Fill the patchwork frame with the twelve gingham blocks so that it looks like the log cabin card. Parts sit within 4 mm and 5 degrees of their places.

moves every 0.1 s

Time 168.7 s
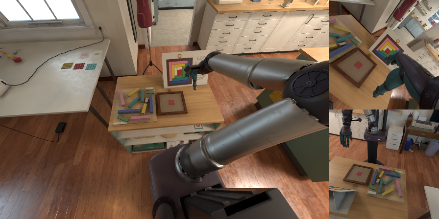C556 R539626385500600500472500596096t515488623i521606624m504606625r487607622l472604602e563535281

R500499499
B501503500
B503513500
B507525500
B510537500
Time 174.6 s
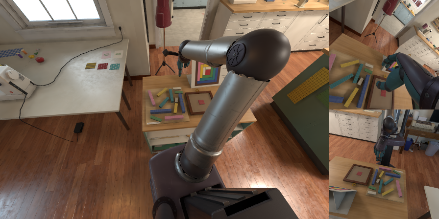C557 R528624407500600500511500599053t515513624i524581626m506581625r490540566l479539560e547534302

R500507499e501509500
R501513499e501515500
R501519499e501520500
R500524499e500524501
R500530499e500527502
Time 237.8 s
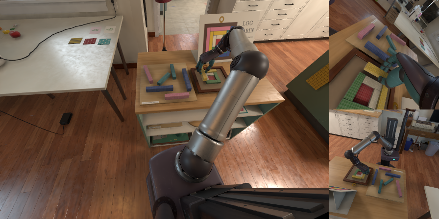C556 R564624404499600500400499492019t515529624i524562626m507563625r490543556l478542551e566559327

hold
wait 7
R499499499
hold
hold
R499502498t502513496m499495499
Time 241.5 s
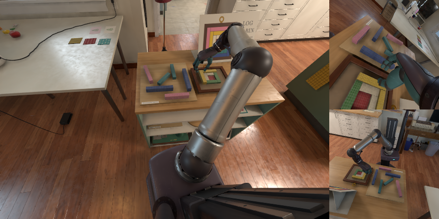C556 R557619403500600500400500502033t515523624i524571626m506571625r490540566l478539559e563555324

R438494496500519500500
R433497496500521500500
R430498496500522500500
R429499496501522500500
R429499495501522500500
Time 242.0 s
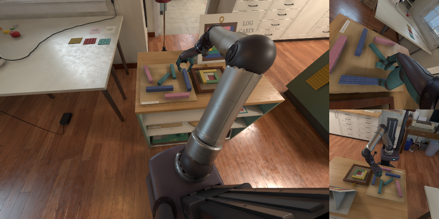C557 R530619401500600500405500531033t515523624i524571626m506571625r490540566l478539559e552544313

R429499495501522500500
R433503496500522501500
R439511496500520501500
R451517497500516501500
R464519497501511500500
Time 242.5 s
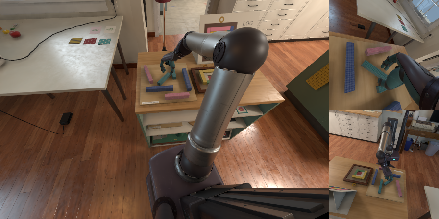C557 R505623401499600499417500555033t515523624i524571626m506571625r490540566l478539559e541538308

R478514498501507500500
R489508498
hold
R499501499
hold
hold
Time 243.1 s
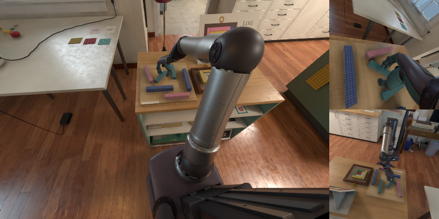C557 R501626400500600500419500559033t515523624i524571626m506571625r490540566l478539559e539538308

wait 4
R501499500
hold
hold
hold
R497500503500499500500
R493500508500498500500
R489503513500497500500
R486507516500497500500
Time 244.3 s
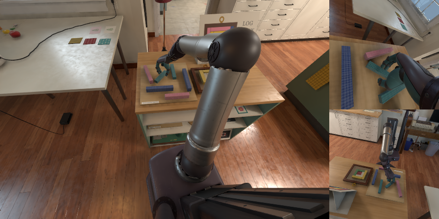C557 R499626403500600500418500557033t515523624i524571626m506571625r490540566l478539559e538539310

R489514513500497500500
R493518508
R497517503
R499513500t500505501i500494500m500495500
R500507499t500509501
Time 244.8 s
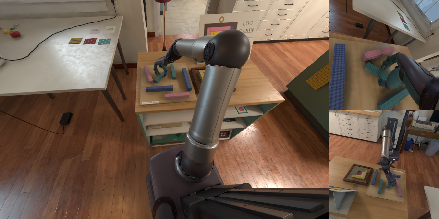C557 R496632406500600500417500555031t515523624i524570626m506570625r490540566l478539559e538542316

R500503498t500505500i500494500m500495500
Rt500505500i500495500m500495500
Rt501504498i499497499m500498499
Rt501510497i499495498m500497498r500500497l501500498
Rt501514496i499494498m500496498
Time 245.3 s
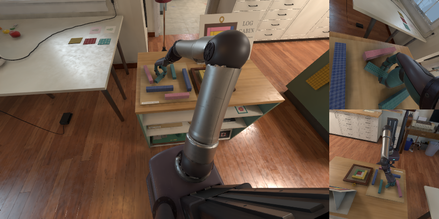C557 R496633406500600500417500555020t515529624i524564625m506565625r490540565l479539559e538543316

Rm500495498r500500497l501501497
Rt501512497r500500497
Ri499493498r500500497l500500498
Rr500500497l500500498
R501497499
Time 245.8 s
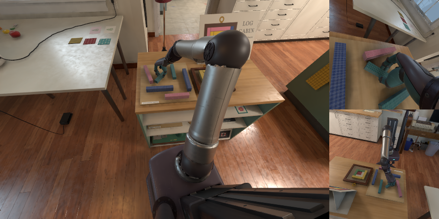C557 R496633406500600500417500555019t515530624i524564625m507565625r490540561l479540555e538543316

R501492499r500501497l500501498
R501483499
R502471499500501500500r500501498l500501498
R508466498500503500500
R518468495500506500500r499501498l500501498
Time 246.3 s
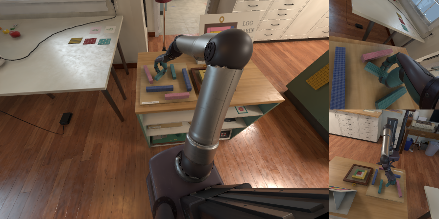C557 R497626406500600500417500556019t515530624i524564625m507565625r490541558l478541552e538541313

R532476492500509500500
R545486488500514500500
R557494485500517500500
R564498483500520500500
R568499482500521500500
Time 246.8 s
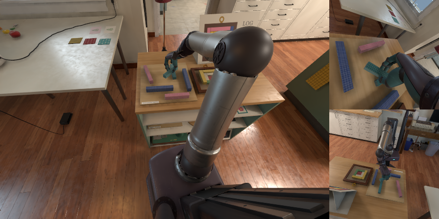C557 R514620401500600500429500571019t515530624i524564625m507565625r490542556l478542551e540535302

R569499482500521500500
R569500482500521500500
R569500482500522500500
R570500482500522500500
R570500482499522500500
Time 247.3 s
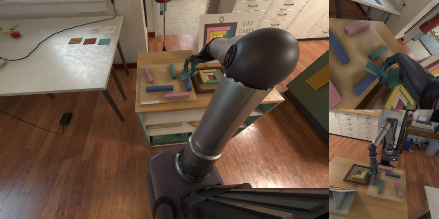C557 R542620394499600500454499589019t515530624i524564625m507565625r490542556l478542551e541532293

R570500482499522500500
R569500482500521499500
R566503482500520499500
R560510483500519499500
R549513486500515500500
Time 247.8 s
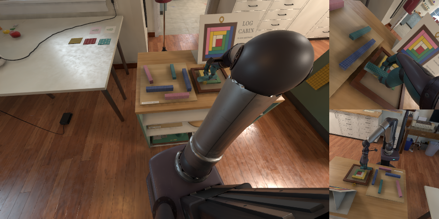C557 R569621387500600500481500598019t515530624i524564625m507565625r490542556l478542551e542532290

R536513490500511500500
R522508494500507500500
R512504496
hold
R501500499t502511497r500501500
